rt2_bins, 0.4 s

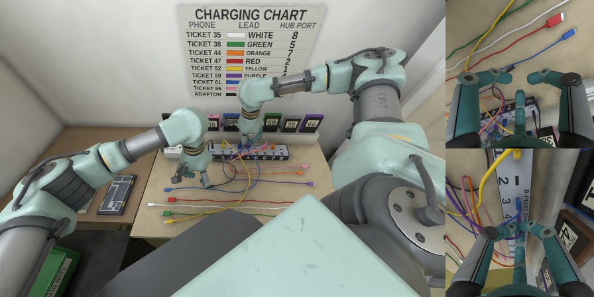R 425 -388 82, 2 -11 -99, 42 -90 11, 1, tips 0 -7 147, 7 4 147, -8 5 147. L 388 -144 85, 0 0 -100, 51 86 0, 28, tips 0 22 132, 20 -11 132, -20 -10 132. Base. Head -33 50. Camera 91 -46 598, 54 -35 -77, -54 -84 0

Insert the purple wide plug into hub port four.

0 128 128 126 128 128 128 251 128 128 128 128 128 128 128 128 128 128 128 128 128 128 128 205 128 128 128 128 128 128 128 128 128 128 128 128 128 128
